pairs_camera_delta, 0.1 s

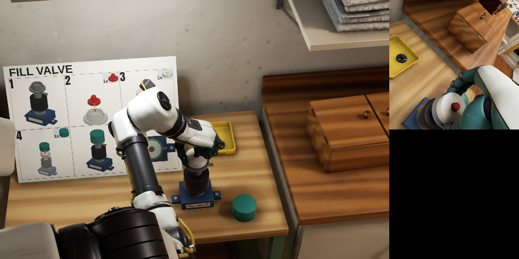R 4 60 1391, -1 70 72, 95 -23 23, 41, tips 8 18 124, 25 72 125, 9 75 126, -10 43 56, -22 42 51. Base. Camera 1187, 0 -70 -71

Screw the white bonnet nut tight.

position x=+2 y=+2 z=-2 rotation rx=-0.4 ry=+0.4 rz=+0.5 grip=-15 thumb thumb_x=+15 thumb_y=+35 thumb_z=-10 index index_x=-3 index_y=-16 index_z=-4 middle middle_x=-3 middle_y=-20 middle_z=-7 ring ring_x=+0 ring_y=-1 ring_z=+0 little little_x=+0 little_y=+0 little_z=+0 | base forward=+0 left=+0 turn_left=+0.0
